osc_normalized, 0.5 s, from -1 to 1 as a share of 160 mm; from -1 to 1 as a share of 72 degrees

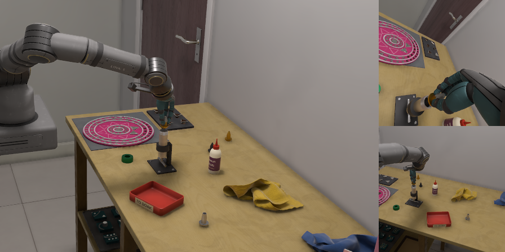R 487 -181 960, 0 0 -100, 74 67 0, 6, tips 13 29 104, 20 47 105, 5 47 105. Base. Camera -109 -1623 1618, 39 83 -39, 91 -40 7

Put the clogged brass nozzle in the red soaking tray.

[-0.002, 0.001, 0.053, 0.000, -0.001, -0.021, 1.00, -0.003, -0.031, 0.015, 0.001, 0.008, 0.002, 0.004, 0.014, 0.008, 0.000, 0.000, 0.000]
